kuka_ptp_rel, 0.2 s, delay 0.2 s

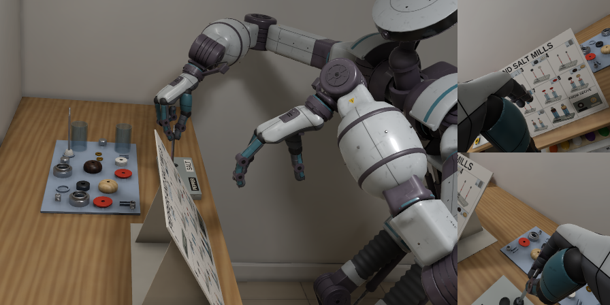R joints 117 68 -86 123 71 -57 52, 673 -211 161, -4 23 -97, 98 21 1, 0, tips 22 49 152, 25 69 155, 9 56 79. L joints 89 56 -36 140 62 -108 62, 562 211 252, 0 0 -100, -100 0 0, 119, tips 22 14 152, 30 -130 154, 6 -130 154. Torso joints 412. Base. Camera 1065 1231 809, -33 -85 -42, -94 30 13

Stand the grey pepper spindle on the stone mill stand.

R: PTP_REL {A1 -0.09, A2 0.16, A3 0.07, A4 0.31, A5 -0.49, A6 0.11, A7 0.27}
L: PTP_REL {A1 0.05, A2 -0.01, A3 0.02, A4 0.10, A5 0.05, A6 -0.09, A7 0.09}
